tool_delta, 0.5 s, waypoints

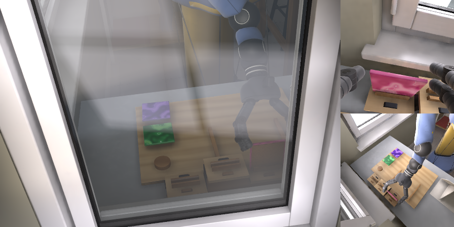R 197 803 893, 7 61 -79, -98 -11 -17, 108, tips 0 -66 177, 15 63 178, -15 67 178. Base. Camera 957, -5 61 79, 100 9 0

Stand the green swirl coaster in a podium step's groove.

R490537456500500501497t500501500i500500500m500496500 B500500500
